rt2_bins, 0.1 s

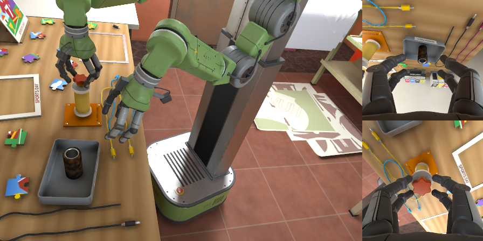R 563 -19 158, 0 0 -100, 73 -69 0, 39, tips 18 -28 147, 18 28 147, -18 28 147, -18 -28 146. L 550 229 194, 41 -11 -91, 26 97 0, 69, tips 19 43 146, 18 -42 146, -18 -42 146, -18 43 146. Base. Camera 738 692 706, -47 -55 -68, -85 50 18

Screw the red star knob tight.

0 128 129 129 128 128 128 203 128 133 128 128 123 128 128 123 128 128 132 128 128 128 128 128 128 128 115 128 128 128 128 128 128 128 128 128 128 128 128 128 128 128
